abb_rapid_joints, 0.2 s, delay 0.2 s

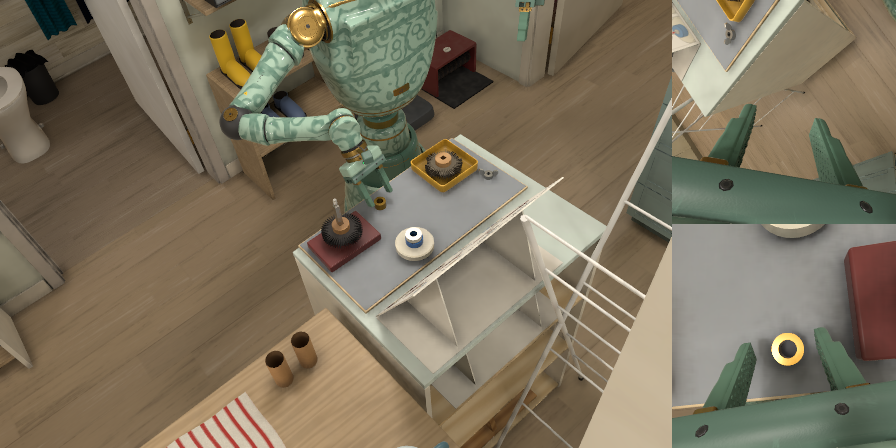R joints 41 67 -47 125 72 -82 -114, 468 -300 951, 50 9 -86, 18 -98 0, 56. L joints 97 76 -70 133 -107 90 -107, 396 237 1145, 33 -38 -87, -56 66 -50, 52. Torso joints 352. Base. Camera 1413 -801 2113, -61 23 -76, 52 84 -15
T_ROB_R: MoveAbsJ [41.3,67.3,-47.4,124.8,72.4,-81.7,-113.8], vmax, fine, tool0;
T_ROB_R: g_MoveTo 56.4;
T_ROB_L: MoveAbsJ [97.0,76.0,-69.7,132.9,-106.7,89.9,-107.4], vmax, fine, tool0;
T_ROB_L: g_MoveTo 51.9;
Set_torso [351.9];
Set_base [0.0,0.0,0.0];

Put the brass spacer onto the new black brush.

T_ROB_R: MoveAbsJ [39.9,66.7,-47.9,123.9,70.2,-79.9,-114.5], vmax, fine, tool0;
Set_base [0.0,0.1,0.0];
